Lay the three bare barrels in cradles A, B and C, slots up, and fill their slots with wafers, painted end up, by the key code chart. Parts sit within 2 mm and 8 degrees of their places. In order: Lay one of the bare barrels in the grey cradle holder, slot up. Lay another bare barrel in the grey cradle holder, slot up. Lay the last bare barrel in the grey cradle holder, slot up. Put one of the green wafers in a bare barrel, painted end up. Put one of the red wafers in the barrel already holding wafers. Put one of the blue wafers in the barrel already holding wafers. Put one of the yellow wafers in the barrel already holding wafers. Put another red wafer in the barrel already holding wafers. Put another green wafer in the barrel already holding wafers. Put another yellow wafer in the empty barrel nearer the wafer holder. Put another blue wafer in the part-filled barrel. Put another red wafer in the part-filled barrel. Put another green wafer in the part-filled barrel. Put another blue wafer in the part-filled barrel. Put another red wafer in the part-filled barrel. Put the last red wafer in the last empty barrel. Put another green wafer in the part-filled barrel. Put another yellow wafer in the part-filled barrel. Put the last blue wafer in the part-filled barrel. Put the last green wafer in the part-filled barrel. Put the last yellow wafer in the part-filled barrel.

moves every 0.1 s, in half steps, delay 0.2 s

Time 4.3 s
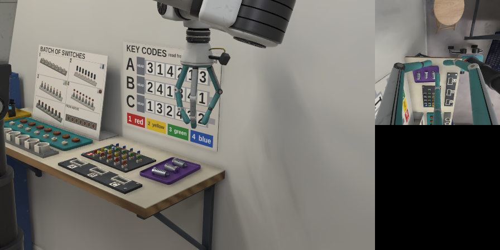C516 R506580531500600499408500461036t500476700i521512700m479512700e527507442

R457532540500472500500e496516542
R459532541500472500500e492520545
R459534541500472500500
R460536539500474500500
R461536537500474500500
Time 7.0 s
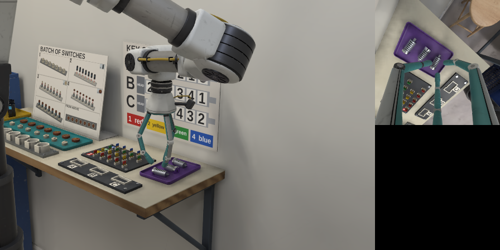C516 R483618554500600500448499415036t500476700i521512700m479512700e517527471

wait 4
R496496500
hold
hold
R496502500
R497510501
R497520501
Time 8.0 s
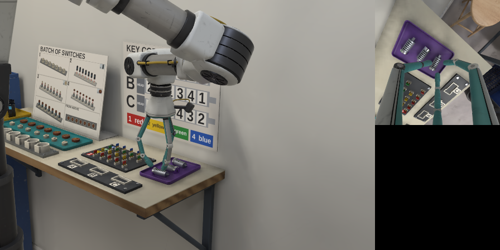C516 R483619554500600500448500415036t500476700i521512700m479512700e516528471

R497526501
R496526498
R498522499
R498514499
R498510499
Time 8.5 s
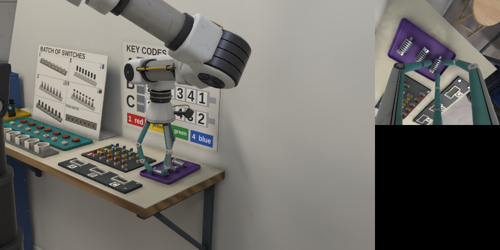C516 R482624554500600500448500415036t500476700i521512700m479512700e515530472

hold
hold
hold
Rt500504500i497498500m503498500
Rt500506500i495497500m505497500
R501498498t500506500
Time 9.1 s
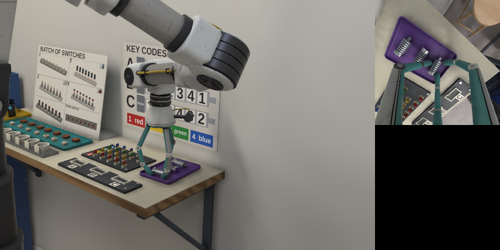C516 R483626554500600500448500415036t500476700i521512700m479512700e515531471

Rt500500499i495497500m501499500
Ri495496499
Ri495496500
Ri495496500
Rt500500501i496496500
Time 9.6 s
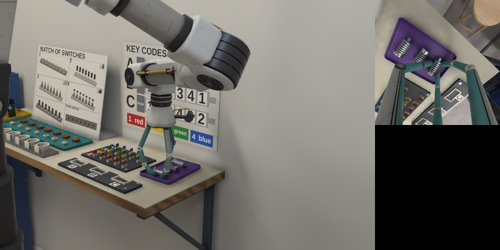C516 R483626554500600500448500415027t500478699i514509700m483511700e515531471

Rt500501500i498498499m503498499
Rt500507498i494496497m508495497
Rt500512496i490493495m513492495
Rt500512496i489491495m512493496
Rt500512497i491490496m507493498
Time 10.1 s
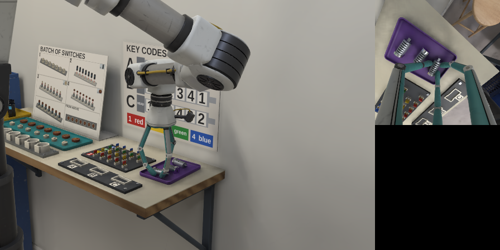C516 R483626554500600500448500415020t500479699i509508699m487508698e515531471

Ri495489497m501493499
Rt500511497i497489497m499493499
R496496500i498488497
R496488500
R496476500
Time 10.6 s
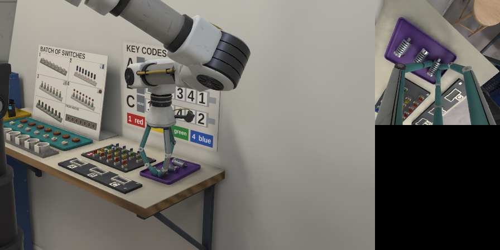C516 R483626554500600500448500415013t500479699i505507698m493507697e515531471

R490462502501502498500i499488498m499493500
R479452503
R453452511500504500500
R426458516500504500500t500513496i500488497m498493499
R400472524500506500500
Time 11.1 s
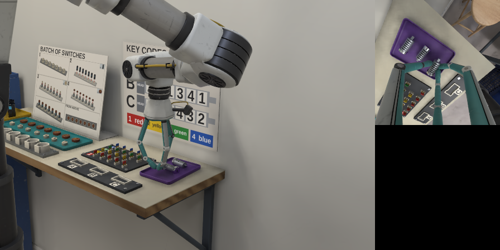C516 R482621554500600500447500415013t500478699i505506698m492506697e515529471

R385484528500506500500
R378494529500506500500i500490498m498493499
R378496529
R378498529500504500500
R379498528500506500500
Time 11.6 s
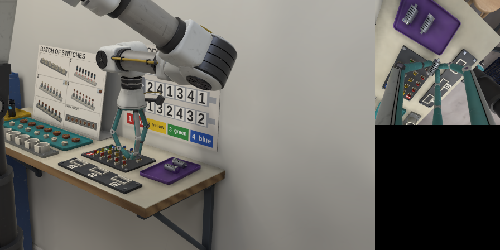C516 R459615560500600500443500418014t500477699i505505698m492505697e509533482

R377498527500506500500
R379498528500506500500
R386500527500506500500
R398506525500506500500
R418514519502506501500
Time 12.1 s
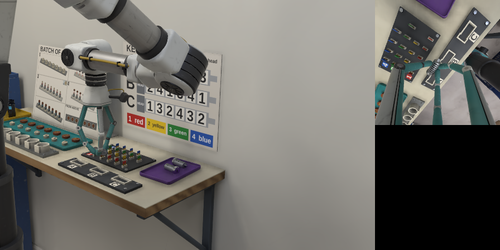C516 R434615566500600500440500420014t500477699i505505698m491505697e496540497

R439524513
R466526506502504501500
R483522503
R494514499
R496506498500502500500
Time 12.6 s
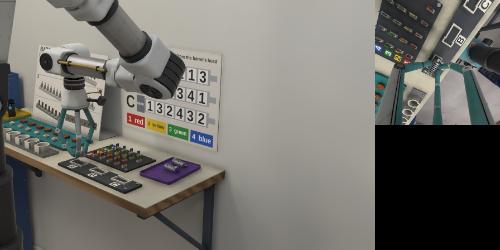C516 R420619570500600500437500422014t500477699i505505698m491505697e484544505

hold
hold
hold
R501504498
R504508495500498500500
R504512495
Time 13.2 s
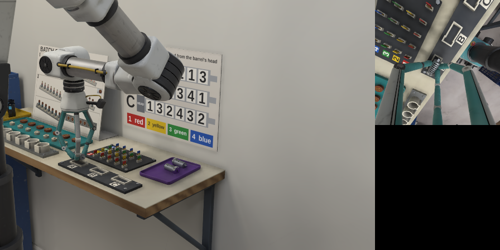C516 R419621570500600500436500423014t500477699i505505698m491505697e483545504

R501510498
R498508499
hold
hold
hold
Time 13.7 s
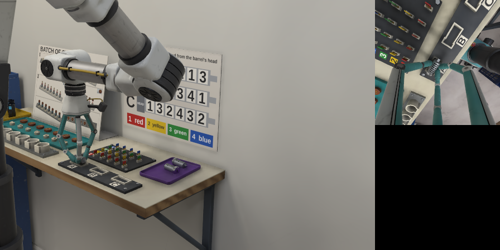C516 R420624569500600500437500422014t500477699i505505698m491505697e483545503

R497498501t500511497i499494499m499495500
Rt500504499i500497500m500498500
Rt500499500i501500500m499500500
Rt500498500i502500500m499500500
Rt500498500i502501500m498501500
Rt500498500i503501500m497501500
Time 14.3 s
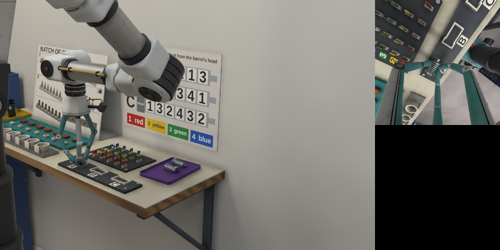C516 R420624569500600500437500422016t500476699i505506698m491506697e483546503

Rt500497500i506503500m494503500
Rt500498500i512505501m492504501
Rt500501500i511505501m493504501
Rt500503500i508503501m495503502
Rt500503500m497502501
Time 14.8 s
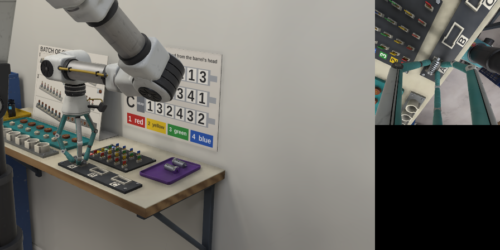C516 R420624569500600500437500422028t500472699i513509698m485509698e483546503

R498494499
R498488499
R498480499
R496476498
R496482498
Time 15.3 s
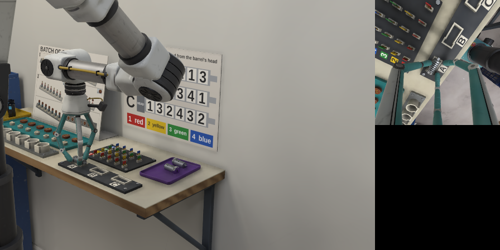C516 R420623569500600500437500422035t500475699i520512699m479512699e483545503

hold
hold
hold
R504488500
R514476502500502500500
R537472502
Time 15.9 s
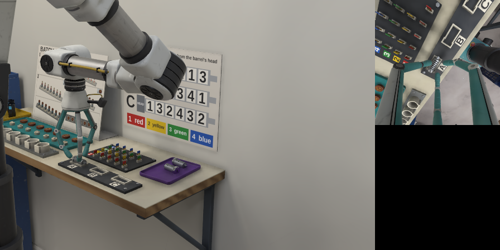C516 R420620569500600500437500422035t500476699i520512699m479512699e484545504

R560474504500504500500
R589484504
R608490506500504500500
R623496506498504499500
R631498508499504497500
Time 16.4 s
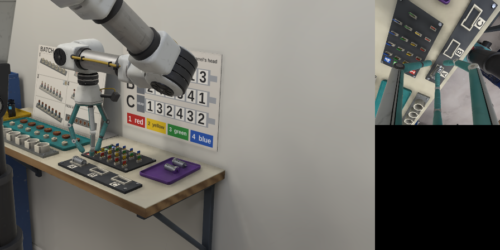C516 R429616570500600500436500423035t500476699i520512699m479512699e490541501

R635498508501504498500
R635498508500504500500
R638496507500504500500
R637496509500504500500
R632498506501504498500
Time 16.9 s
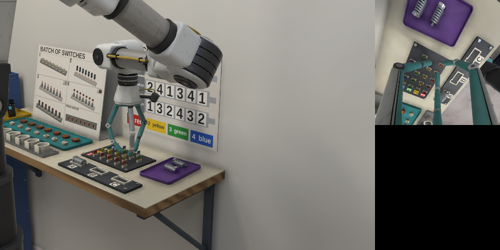C516 R461616572500600500433500426035t500476699i520512699m479512699e503535492

R623498506501504498500
R608500504501504498500
R591506505500504500500
R563514503500504500500
R540518503
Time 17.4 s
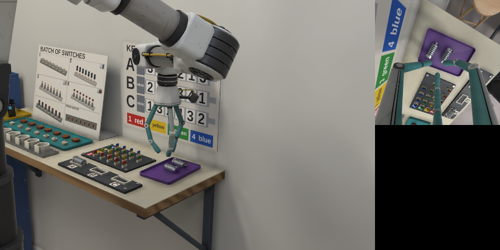C516 R489616573500600500431500428035t500476699i520512699m479512699e511529486

R520514500
hold
hold
hold
hold
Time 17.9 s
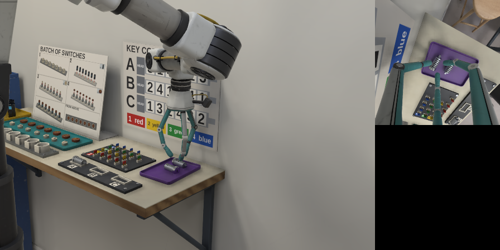C516 R496619573500600500430500429035t500476699i520512699m479512699e512528485

R497504501
R498512499500502500500
R498520499
R498526499
R498526499
R497522501
R496514500501500498500
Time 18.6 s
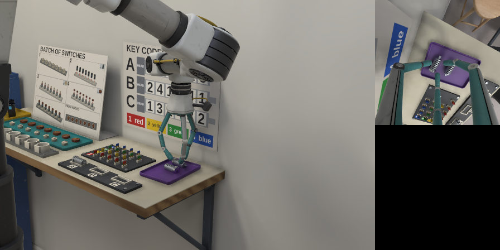C516 R496622573500600500429500429035t500476699i520512699m479512699e511530485

R496508500
R498504499
hold
hold
hold
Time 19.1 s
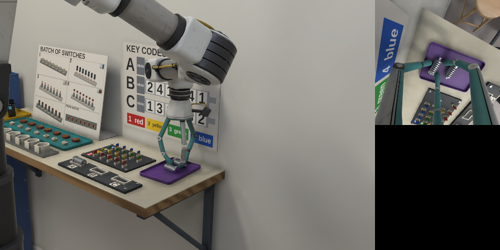C516 R496626574500600500429500429036t500476699i520512699m479512699e509531485

Rt500503500i498499500m502499500
Rt500505500i496498500m504498500
hold
Rt500505500i496498500m504497500
Rt500499500i496497500m504497500
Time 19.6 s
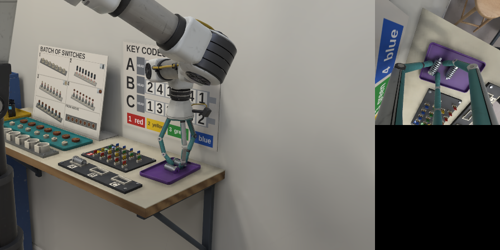C516 R496626574500600500429500429030t500479700i518511699m482511699e509531485

Rt500499500m504497500
Ri496496500m504497500
Ri496497500m504497500
Ri496497500m500499500
Ri495496500
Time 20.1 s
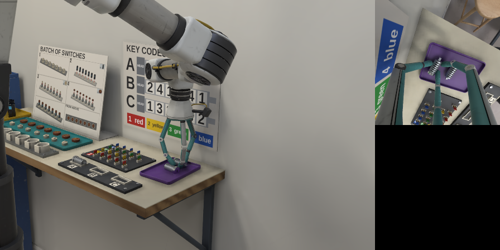C516 R496626574500600500429500429024t500478700i514509700m487509700e509531485

Ri495496500
Ri495496500
Rt500506499i496497498m505497499
Rt500510497i492494496m510494497
Rt500514495i488491493m514491494
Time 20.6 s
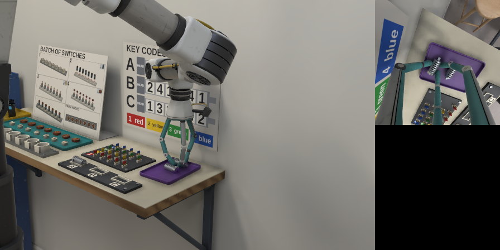C516 R496626573500600500429500429020t500477700i509506701m487508700e509531485

Rt500513496i489490494m510492495
Ri492490496m506492497
Rt500512497i493490496m505492497
Ri494490496
hold
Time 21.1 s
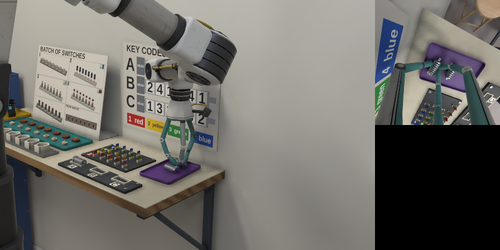C516 R496626574500600500429500429012t500479699i504506698m494506698e509531485

hold
R496488498
R495476497i495489496m505492497
R486458496
R475448493500498500500
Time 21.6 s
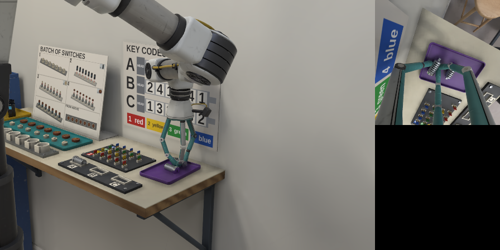C516 R496625573500600500429500429012t500478699i504506698m494506698e509531485

R445448485
R419458476500496500500i496489497m504492497
R393474466500496500500
R379488461500496500500
R369496459497496501500
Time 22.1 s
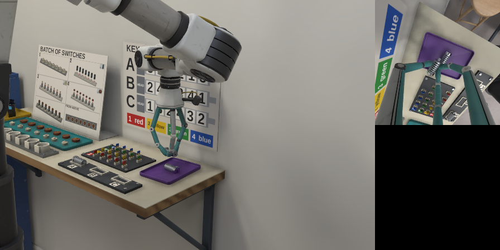C516 R487616571500600501431501428012t500478699i504506698m494506698e511529483

R367498458497496501500t500513496i496489497m503492498
R369498459500496500500
R371498460500494500500
R377502461
R389504464499496502500i497488497m502492498
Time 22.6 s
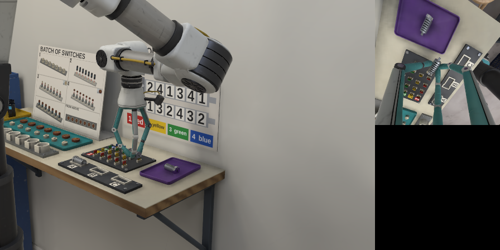C516 R459616562501600500433501426012t500478699i504505698m493505698e507535484

R410514471499496502500
R433522478500496500500
R460528486500496500500
R480524495
R494516499t500514496i498489498m502492498
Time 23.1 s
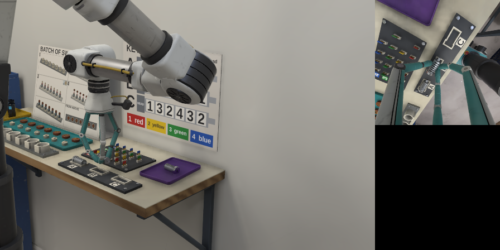C516 R439618555500600500435500424012t500477699i504505698m493505698e500542487

hold
hold
hold
R497502497500496500500
R497508497500494500500
R497510497
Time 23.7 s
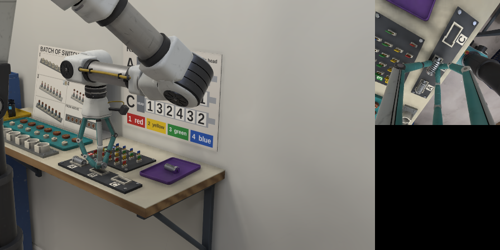C516 R438621555500600500436500423012t500477699i504505698m493505698e498544487

R496510498
hold
R496504498
hold
R498500499
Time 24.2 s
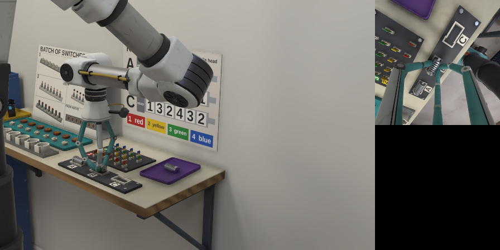C516 R438624554500600500438500422012t500477699i504505698m493505698e498544486

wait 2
Rt500507498i499495499m500496499
Rt500501500i500500501m500500501
Rt500499500i501500500m499500500
Rt500499500i502500500m499501500
Rt500498499i503501499m498501499
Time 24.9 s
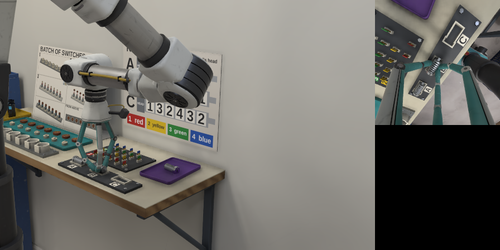C516 R438624554500600500438500422013t500477700i504505699m493505698e498544486

Rt500498500i503501500m497501500
Rt500495500i510505500m490505501
Rt500497500i513506501m490505501
Rt500499500i511505501m492504501
Rt500503500m496502501
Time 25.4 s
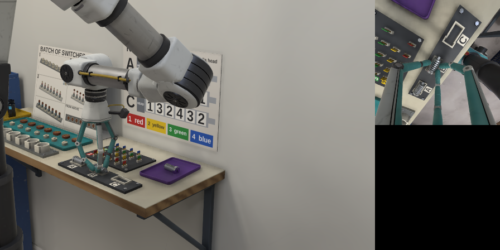C516 R438624554500600500438500422020t500473699i508507699m490507698e498544486

R497496501t500504500i503500500
R497492501t500504500
R497484501m499500500
R496476498
R498478499
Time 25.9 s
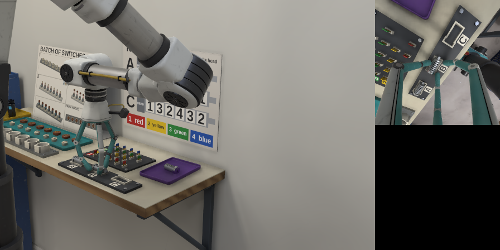C516 R438624555500600500438500422036t500475699i521512699m480512700e498544486

R498484499
hold
hold
hold
R502490501
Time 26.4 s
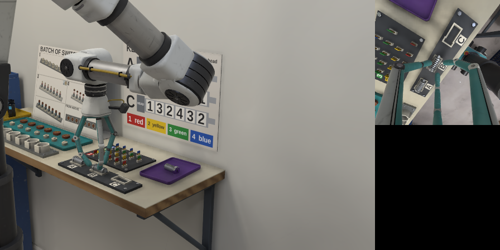C516 R438620555500600500438500422036t500476699i521512699m479512700e499543487

R510480502
R526474506500502500500
R547474508498504499500
R569482512
R585490515500504500500
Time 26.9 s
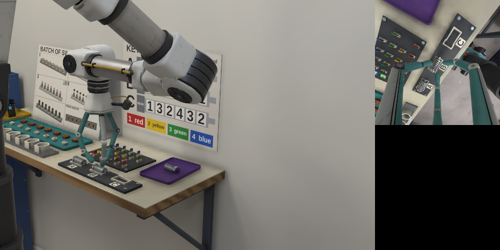C516 R441617555500600500437500422036t500476699i521512699m479512700e500542487

R600496518500504500500
R608496519500504500500
R612496521501504498500
R611498518501504498500
R608498519501504498500
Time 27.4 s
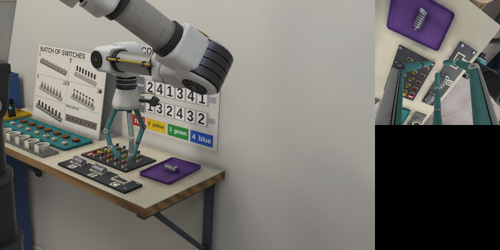C516 R461616559500600500435500424036t500476699i521512699m479512700e508535482

R600498518500504500500
R587502516
R573506514500504500500
R551514508
R531518504
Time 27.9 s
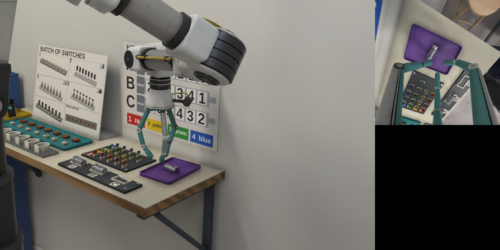C516 R483616563500600500433500426036t500476699i521512699m479512700e513530478

R513514501501502498500
hold
hold
hold
R497504501500502500500
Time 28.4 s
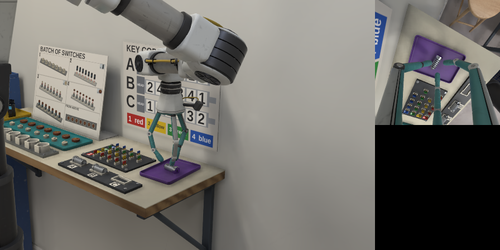C516 R489619564500600500432500427036t500476699i521512699m479512700e514529477

R499510502500504500500
R499520502
R500524500
R498526499
R498522499
R496516500
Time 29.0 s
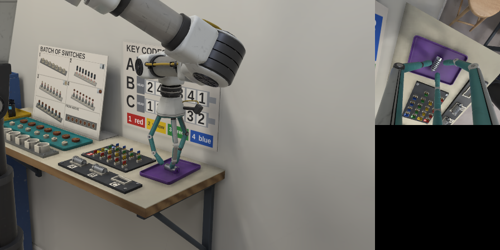C516 R490622564500600500430500428036t500476699i521512699m479512700e513531478

R496510500
hold
hold
hold
Rt500503500i498499500m503499500
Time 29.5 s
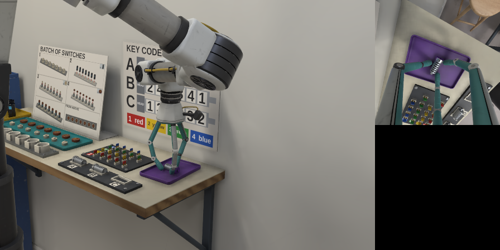C516 R489626564500600500430500428036t500476699i521512699m479512700e512532478

Rt500505500i496498500m504497500
Rt500505500m504497500
Rt500501500i496498500m504497500
R498498499i496497500m505497500
Ri496497500
Ri496497500m505497500
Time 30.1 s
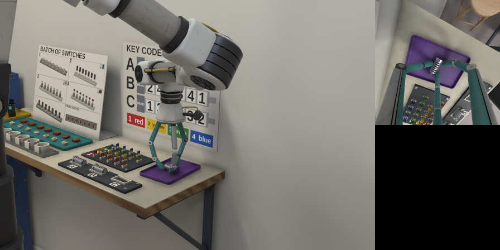C516 R489626564500600500430500428028t500479700i517511699m483510700e512532478

Rt500501500i496497500m505496500
Ri500499500m505496500
Rm505496500
Rt500505498i496497498m504497498
Rt500510497i490493496m508494496
Rt500514496i485491494m512492494
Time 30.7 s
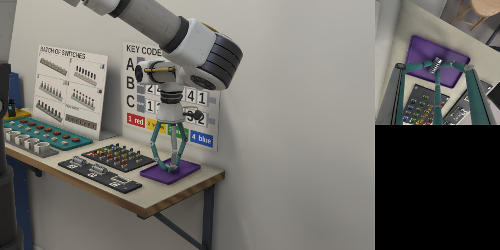C516 R489626564500600500430500428021t500477700i513508700m489507700e512532478

Rm512491494
Rt500513496i494492497m508491496
Ri496492498m506490497
Ri496491498
hold
